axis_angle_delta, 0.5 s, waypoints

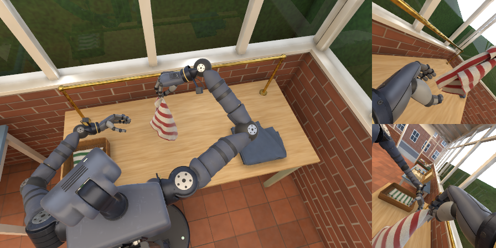R 468 -254 525, 8 42 -91, 18 89 42, 0, tips 15 38 125, 21 50 126, 4 49 125, -12 47 122, -27 49 109. L 515 -55 280, -51 -83 -23, -86 50 8, 54, tips 15 -12 124, 21 -82 126, 4 -82 125, -13 -82 122, -28 -84 109. Base. Camera -104 -151 1273, 46 -19 -87, -32 -95 3

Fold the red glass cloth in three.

right position: -0.1 -0.9 1.1; rotation: -0.68 0.23 0.70 0.1; thumb: 0.3 2.7 -1.1; index: -0.1 -1.6 -0.7; middle: 0.1 -0.6 -0.4; ring: 0.0 0.1 0.0; little: 0.0 0.1 0.0
left position: -1.9 -2.8 -0.6; rotation: -0.58 0.80 -0.17 12.7; gripper: 5.4; thumb: 0.0 0.0 0.0; index: 0.0 0.0 0.0; middle: 0.0 0.0 0.0; ring: 0.0 0.0 0.0; little: 0.0 0.0 0.0
base: 0.0 0.0 0.0
